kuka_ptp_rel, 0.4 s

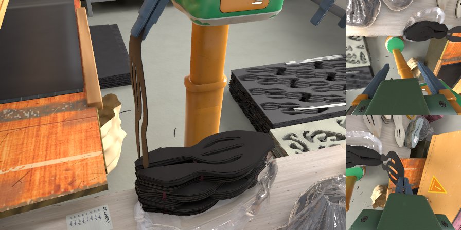R joints 149 38 -130 94 107 -111 33, 345 -307 474, 0 -53 -85, 5 -85 53, 2. L joints 143 47 -124 104 -37 87 -127, 290 134 422, -19 -27 -94, 13 -96 24, 80. Torso joints 924. Camera 880 -396 725, -75 21 -63, 26 96 0

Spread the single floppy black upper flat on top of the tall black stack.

R: PTP_REL {A1 -4.69, A2 -3.71, A3 1.48, A4 8.80, A5 5.15, A6 8.22, A7 14.27}
R: GRIP(0.2)
L: PTP_REL {A1 -0.11, A2 0.13, A3 -0.10, A4 0.26, A5 -0.17, A6 -0.25, A7 0.00}
SET_torso({t1 1.3})
